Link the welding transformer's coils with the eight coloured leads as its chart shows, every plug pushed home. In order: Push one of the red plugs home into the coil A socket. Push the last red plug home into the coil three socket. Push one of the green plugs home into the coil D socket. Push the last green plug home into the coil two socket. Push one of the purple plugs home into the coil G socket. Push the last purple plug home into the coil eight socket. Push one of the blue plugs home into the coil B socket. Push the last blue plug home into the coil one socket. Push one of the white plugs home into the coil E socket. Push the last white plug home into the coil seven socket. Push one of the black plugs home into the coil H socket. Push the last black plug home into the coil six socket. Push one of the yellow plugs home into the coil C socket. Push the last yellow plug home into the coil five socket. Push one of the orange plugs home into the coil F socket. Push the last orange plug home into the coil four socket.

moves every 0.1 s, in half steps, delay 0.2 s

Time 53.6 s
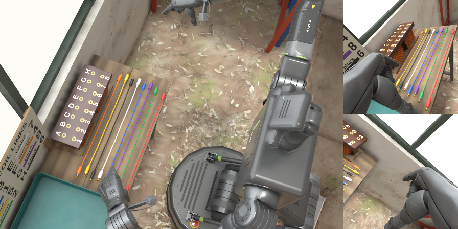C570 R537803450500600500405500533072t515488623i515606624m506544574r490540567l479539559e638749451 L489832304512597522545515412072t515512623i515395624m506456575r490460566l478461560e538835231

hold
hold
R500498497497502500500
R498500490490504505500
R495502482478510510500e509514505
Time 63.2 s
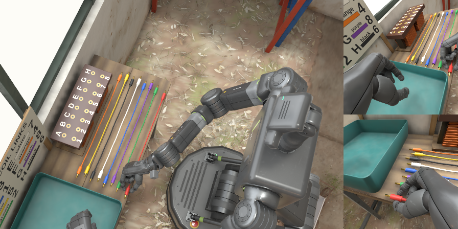C570 R495877309483576437406506532003t515534624i516561626m506544574r490540566l479539560e579855390 L466842277513597521544514411008t515470624i516438625m506456574r490460566l478461560e536829227

Rt500503499i500495499r500500499
Rt501507497i501491497m500500497r500500497l500500498
Rt501510496i502487495l501500497
Rm500500497r500500497
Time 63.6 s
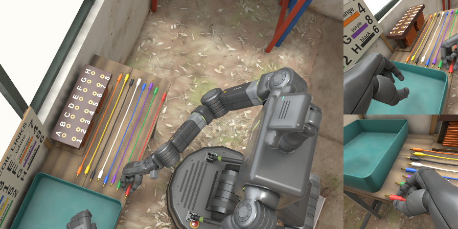C570 R496877309483576437406506532000t515536624i516559626m506544574r490540565l478539559e579855390 L466842277513597521544514411008t515470624i516438625m506456574r490460566l478461560e536829227

Rt501510497i502488496m500500497r500500497l501501497
Rm500500497r500500497
Rm500500497r500500497l500500498
Rm500500497r500500497l500500498
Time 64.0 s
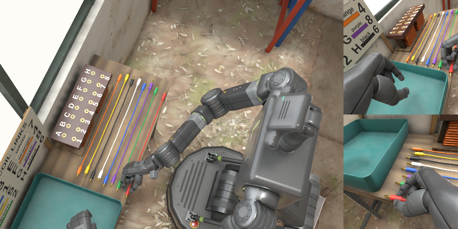C570 R496877309484576437406506532000t515536624i516558625m506544570r490540562l479540556e579855390 L466842277513597521544514411008t515470624i516438625m506456574r490460566l478461560e536829227

R506504500501498499500
R504490498507494501500m500500497r500501497l500501498
R504472498514490505500
R501450499520484510500m500500497l500501498
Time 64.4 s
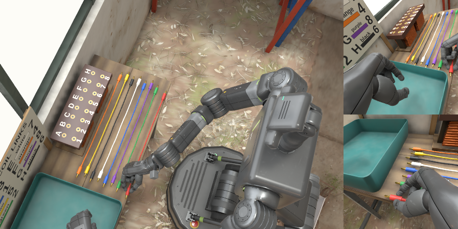C570 R496877309484577438405506532000t515536624i517558626m507544567r490540559l479540553e578854390 L466842277513597521544514411008t515470624i516438625m506456574r490460566l478461560e536830227

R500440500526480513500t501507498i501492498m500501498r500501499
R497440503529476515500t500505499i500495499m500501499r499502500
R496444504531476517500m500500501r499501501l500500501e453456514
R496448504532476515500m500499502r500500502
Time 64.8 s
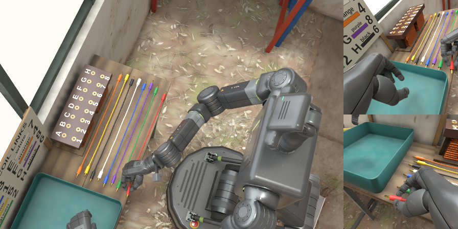C570 R496869309485584448402496521000t515536624i516558626m507545563r490541557l478541551e572849392 L466842277513597521544514411008t515470624i516438625m506456574r490460566l478461560e536829227

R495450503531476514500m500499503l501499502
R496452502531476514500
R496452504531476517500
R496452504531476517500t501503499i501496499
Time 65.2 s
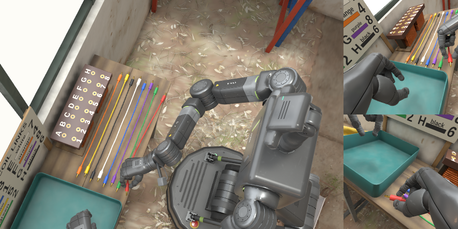C570 R494859310483592464402483503000t515537624i516556625m507544566r490542559l478541553e563840394 L466842277513597521544514411008t515470624i516438625m506456574r490460566l478461560e536829227

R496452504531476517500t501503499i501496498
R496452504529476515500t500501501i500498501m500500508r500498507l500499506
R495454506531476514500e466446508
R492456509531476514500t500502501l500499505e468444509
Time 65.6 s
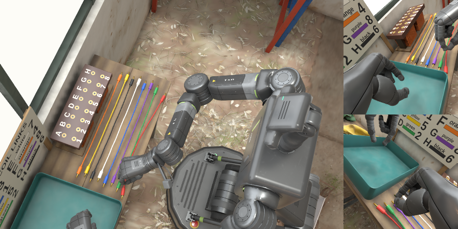C570 R493851311477595481405473482000t516540623i517552624m507544567r490542559l479540554e557832396 L466842277513597521544514411008t515470624i516438625m506456574r490460566l478461560e536829227

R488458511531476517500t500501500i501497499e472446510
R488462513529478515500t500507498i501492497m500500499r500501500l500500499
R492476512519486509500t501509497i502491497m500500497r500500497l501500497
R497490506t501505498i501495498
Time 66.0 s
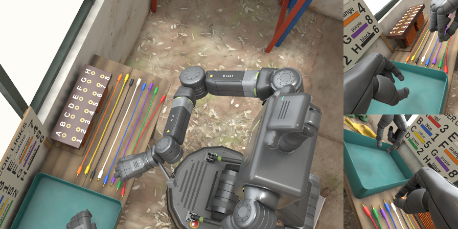C570 R490843313469595497413470461000t515540625i517552626m507544574r490540566l479539560e552821398 L466842277513597521544514411008t515470624i516438625m506456574r490460566l478461560e536830227

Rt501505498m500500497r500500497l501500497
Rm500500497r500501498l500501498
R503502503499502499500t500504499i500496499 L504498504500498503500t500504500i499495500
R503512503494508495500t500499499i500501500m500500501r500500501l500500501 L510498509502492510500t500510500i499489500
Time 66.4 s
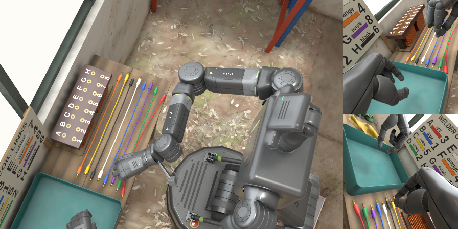C570 R489841314467594501415470456000t515540624i517551625m507544570r490540562l479539556e551820399 L466842277513597521544514411008t515470624i516438625m506456574r490460566l478461560e536830227

R503524505487514491500t500494500i499507500m500500504r500500502l500500503 L515500516504486517500t500515500i499485500
R503534505481520485500t500492500i498513501m500500505r500500504 L521502522504480522500t500517500i500483500
R505540507476524481500i499509500r500500502l500500502 L525504526504476528500t500518500i500482500
R505544507476526481500r500500502l500500502 L528504528506474529500t500518500i500482500
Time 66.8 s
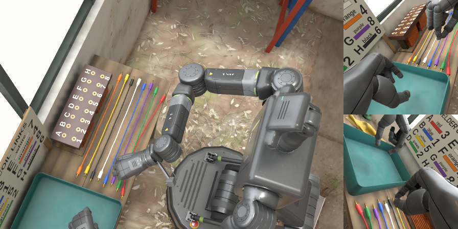C570 R489844315471596497411472463000t515537624i517555625m507544572r491540563l479540557e553824398 L467842279504597523549518415026t515481624i515425625m506456574r490460566l478461560e542834225

R505546507476526481500 L527504530507474531500t501516501i501484500
R505546507476526481500 L527504530507474531500t501516499i501486499
R505546507473526482500i499500500l500499500 L526504531506474529500t500511498i500490498
R503546508475526483500e522534496 L527504530506474529500
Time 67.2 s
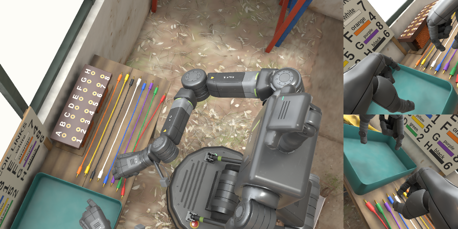C570 R490853315482597486404480483006t515532624i516562625m507544574r491540566l479540559e557832396 L471843284481595526558532425061t515504625i515401626m506456574r490460566l478461560e555842223

R503546508476524481500 L524504530506474529500i500498499
R503542508478524483500 L526506531506474529500
R505538507479522484500 L526506531507474531500
R505530507484516488500 L526506531506474532500
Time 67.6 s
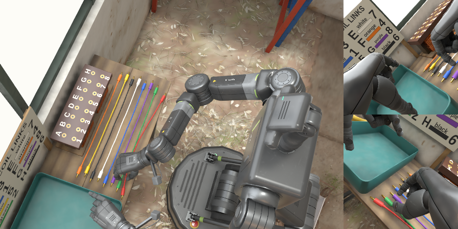C570 R491863316491596472400491502006t515532624i515562625m507544574r491540566l478539559e562839395 L475844290458587524562547438072t515512623i515395624m506456574r490460566l478461560e568853229

R503520505490510491500 L524506530505474531500
R502510504496506496500 L521504530504474528500
L520504526504478525500
L515504522504482520500
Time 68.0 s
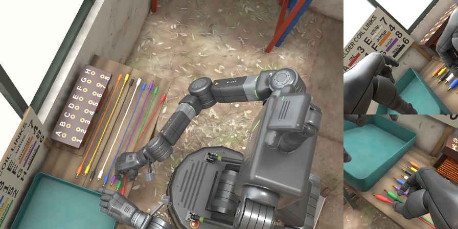C570 R492868317495593463401500513006t515532624i515562625m507544574r491540566l478539559e564842394 L478845295437576518561562451072t515512623i515395623m506456574r490460566l478461560e584864245

L511504515502488513500e541510542
hold
R500498500
hold
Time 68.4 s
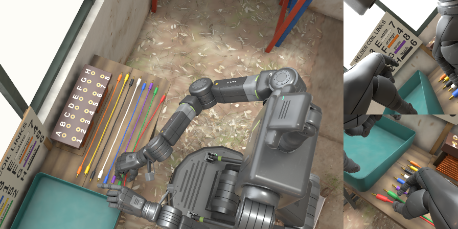C570 R492868317495593463401500514006t515532624i515562625m507544574r491540566l478539559e564842394 L481846299427567512558571459072t515512623i515395623m506456574r490460566l478461560e592867255

L501498501
hold
hold
R501498501
hold
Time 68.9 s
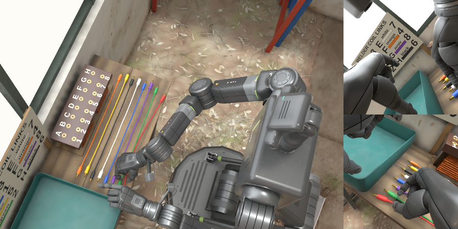C570 R492868317495593463401500513006t515532624i515562625m507544574r491540566l478539559e564842394 L481846299427567512558571459072t515512623i515395623m506456574r490460566l478461560e592867255

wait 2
R499510483500498500500e490490496 L504508525e505502510
R497522468500496500500e482482490 L507520544499498501500e506502514
R497526470e482484490 L507542544e513500504
R498524485e490490496 L504560528e519496488
R500522494e495494503 L504570514e519492476
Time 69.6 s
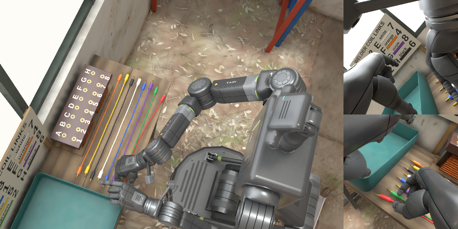C570 R491871313495593463401500512006t515532624i515562625m507544574r491540566l478539559e562839392 L481848304426567512558571459072t515512623i515395623m506456574r490460566l478461560e593867257

R500520500e495492506 L503568505e519494482
R501518501e496494507 L503556503e517496493
R502518504e496494507 L501540501e514498502
R500510503 L500526503e509500505
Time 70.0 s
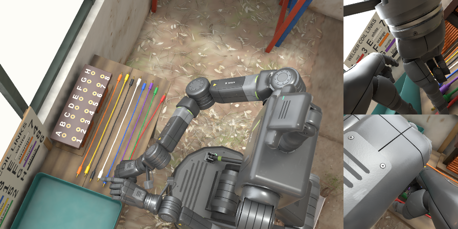C570 R491876311495593463401500512006t515532624i515561625m507544574r491540566l478539559e561838393 L482862306426567511558571459072t515512623i515395623m506456574r490460566l478461560e597866254

L500518503e506500503
Rt499501500 L500512500
R501504501500500500500
Lt502501500
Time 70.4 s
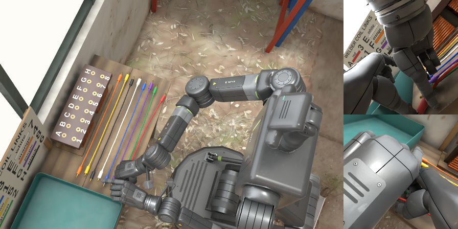C570 R491877311495593463401500512006t516532624i515561625m507544574r491540566l478539559e560837394 L482867306426566512557571459071t514511623i515395623m506456574r490460566l478461560e599866254

L499502501t502502499
R499504501 Lt503503499
hold
R499496501e495492503 Lt503504499
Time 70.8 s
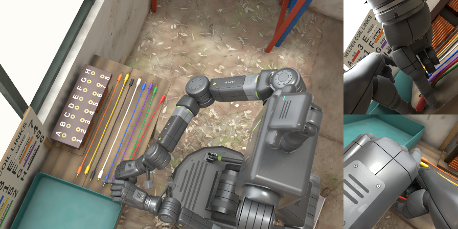C570 R491877311495593463401500512005t516532624i515562625m507544574r491540566l478539559e561837394 L482867306426567511558571459070t514510624i515395623m506456574r490460566l478461560e598866254

R499488501t499502500i500497500e491486508
R499488501t499504500i500495500e492488506 Lt503505499
R501492501t500504500i501495500
Rt500504500i501494500
